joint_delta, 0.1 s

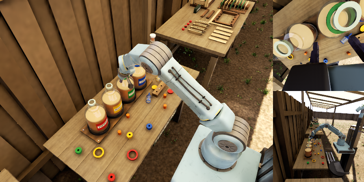R joints -4 52 -24 87 30 33 -35, 697 -127 251, 33 -8 -94, -24 -97 0, 72. Torso joints 592. Base. Camera 146 491 1050, 39 -55 -74, -83 -56 -3

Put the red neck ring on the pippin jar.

R474451526613550420465500
